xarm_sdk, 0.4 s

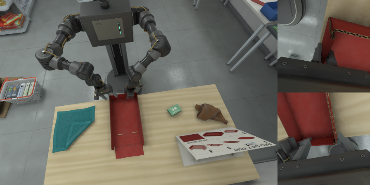R 592 -62 123, 17 30 -94, -4 -95 -31, 78. L 562 60 33, -1 -26 -97, 100 -2 0, 13. Base. Camera 1033 97 995, -45 5 -89, 15 99 -2
right.set_servo_cartesian([592.5, -62.1, 122.9, -161.8, -8.3, -5.2])
right.set_gripper_position(606)
left.set_servo_cartesian([562.2, 59.6, 32.7, -179.8, 14.9, 89.0])
left.set_gripper_position(98)
base.move(0.0, 0.0, 0.0)

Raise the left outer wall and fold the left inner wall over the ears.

right.set_servo_cartesian([592.7, -62.2, 122.8, -161.8, -8.3, -5.2])
left.set_servo_cartesian([562.4, 59.5, 31.5, -179.6, 14.8, 89.0])
left.set_gripper_position(58)
